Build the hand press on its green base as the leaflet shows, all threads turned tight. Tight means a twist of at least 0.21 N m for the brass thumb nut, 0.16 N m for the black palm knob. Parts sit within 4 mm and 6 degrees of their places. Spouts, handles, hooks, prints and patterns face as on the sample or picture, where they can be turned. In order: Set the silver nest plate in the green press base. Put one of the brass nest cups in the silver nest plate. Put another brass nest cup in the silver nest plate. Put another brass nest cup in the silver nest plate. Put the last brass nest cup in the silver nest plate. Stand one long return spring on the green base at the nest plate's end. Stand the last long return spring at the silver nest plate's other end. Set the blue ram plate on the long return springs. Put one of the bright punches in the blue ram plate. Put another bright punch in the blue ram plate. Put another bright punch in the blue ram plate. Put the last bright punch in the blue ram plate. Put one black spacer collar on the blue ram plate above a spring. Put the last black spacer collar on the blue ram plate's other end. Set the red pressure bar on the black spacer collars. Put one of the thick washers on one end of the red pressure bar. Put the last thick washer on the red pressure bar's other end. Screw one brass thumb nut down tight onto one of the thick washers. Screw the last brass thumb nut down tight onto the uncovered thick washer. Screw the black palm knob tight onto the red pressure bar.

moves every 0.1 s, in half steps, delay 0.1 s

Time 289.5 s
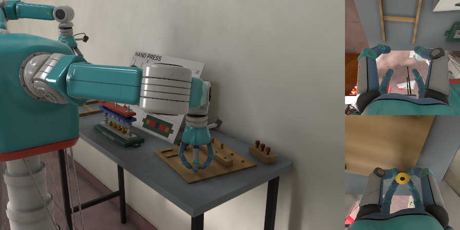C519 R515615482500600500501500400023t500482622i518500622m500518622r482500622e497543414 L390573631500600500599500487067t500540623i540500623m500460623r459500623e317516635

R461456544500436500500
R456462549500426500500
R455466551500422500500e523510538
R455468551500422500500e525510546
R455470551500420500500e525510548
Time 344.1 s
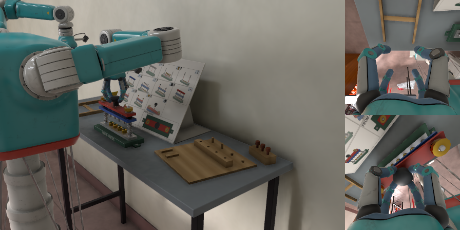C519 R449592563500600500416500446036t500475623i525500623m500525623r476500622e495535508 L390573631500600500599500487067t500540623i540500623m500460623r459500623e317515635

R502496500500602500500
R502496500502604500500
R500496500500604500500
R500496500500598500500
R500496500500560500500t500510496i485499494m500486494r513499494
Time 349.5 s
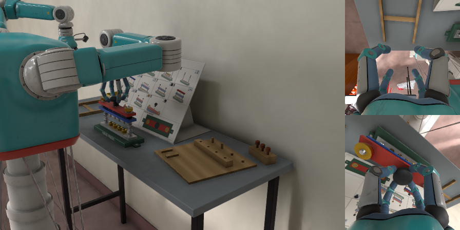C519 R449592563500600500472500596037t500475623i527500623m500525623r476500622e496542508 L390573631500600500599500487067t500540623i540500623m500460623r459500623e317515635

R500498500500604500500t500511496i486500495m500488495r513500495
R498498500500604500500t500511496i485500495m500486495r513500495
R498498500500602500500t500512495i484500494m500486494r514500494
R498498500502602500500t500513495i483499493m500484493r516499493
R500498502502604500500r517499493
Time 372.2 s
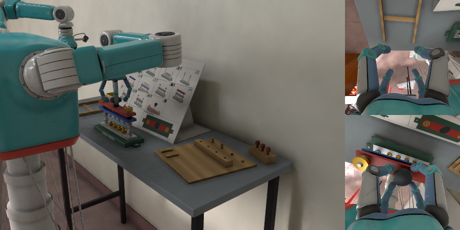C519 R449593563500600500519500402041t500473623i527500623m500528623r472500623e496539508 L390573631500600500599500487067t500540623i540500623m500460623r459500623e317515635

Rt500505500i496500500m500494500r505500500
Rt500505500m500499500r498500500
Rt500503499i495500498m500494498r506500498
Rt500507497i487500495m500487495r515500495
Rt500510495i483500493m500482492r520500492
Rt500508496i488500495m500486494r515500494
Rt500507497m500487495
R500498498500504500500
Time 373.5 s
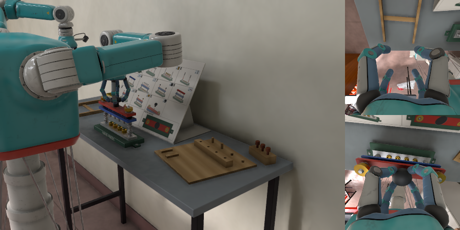C519 R449593563501600500493500400036t500476622i523500622m500525623r475500623e496538508 L390573631500600500599500487067t500540623i540500623m500460623r459500623e317515635

hold
Rt500511495
R498498500500504500500
Rt500509497i487500495m500487495r515500495
Rt500503500i495500499m500495499r505500499
Rt500499500i501500500m500501500r499500500
Rt500498500i502500500m500502500r498500500
Rt500496500i503500500m500503500r497500500
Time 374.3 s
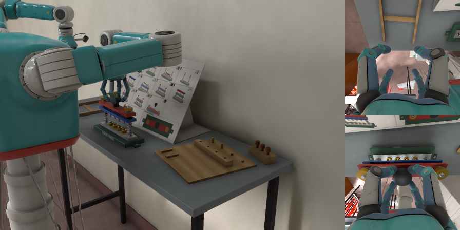C519 R449592563500600500485500401039t500475623i524500623m500527623r473500624e496538508 L390573631500600500599500487067t500540623i540500623m500460623r459500623e317515635

Rt500495500i504500500m500503500r496500500
Rm500503500r497500500
R500498498i504500500
Rt500499500
Rt500499500
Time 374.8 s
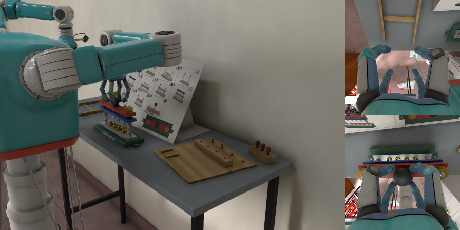C519 R449593563500600500484500401048t500470623i530500623m500531623r469500624e496538508 L390573631500600500599500487067t500540623i540500623m500460623r459500623e317515635

Ri502500500
R498486500
R498474498
R500456498
R501440496
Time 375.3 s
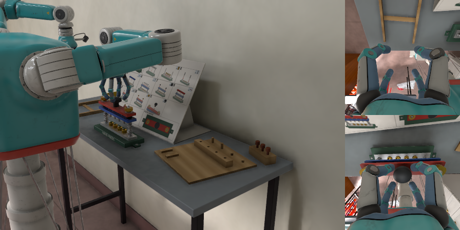C519 R449586563500600500484500401048t500469623i531500623m500531623r469500624e495535508 L390573631500600500599500487067t500540623i540500623m500460623r459500623e317515635

R511428482
R521426461
R537450436500498500500
R548478420
R553494413
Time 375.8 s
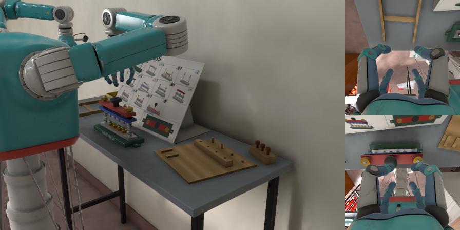C519 R457573550500600500485500401049t500469623i532500623m500531623r469500624e502528494 L390573631500600500599500487067t500540623i540500623m500460623r459500623e317515635

R553498413500498500500
R553498413
R553498415498498500500
R547498424498498500500
R537498436
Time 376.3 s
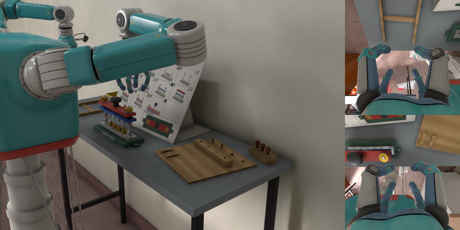C519 R472573525500600500486500401049t500469623i532500623m500531623r469500624e510530467 L390573631500600500599500487067t500540623i540500623m500460623r459500623e317515635

R526498454
R515498473
R506498489
hold
hold
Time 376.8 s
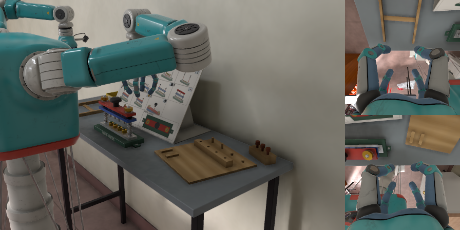C519 R475573520500600500486500401049t500469623i532500623m500531623r469500624e511530458 L390573631500600500599500487067t500540623i540500623m500460623r459500623e317515635

hold
hold
R500498498
hold
hold
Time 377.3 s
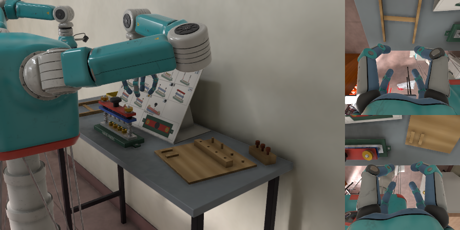C519 R475573520500600500486500401049t500469623i532500623m500531623r469500624e511530458 L390573631500600500599500487067t500540623i540500623m500460623r459500623e317515635

hold
hold
hold
hold
hold
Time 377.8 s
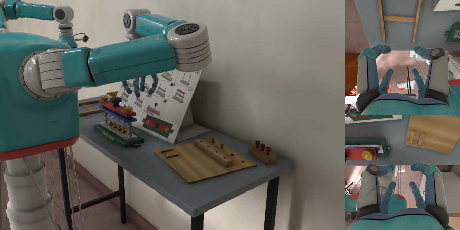C519 R475573520500600500486500401049t500469623i532500623m500531623r469500624e511530458 L390573631500600500599500487067t500540623i540500623m500460623r459500623e317515635

done
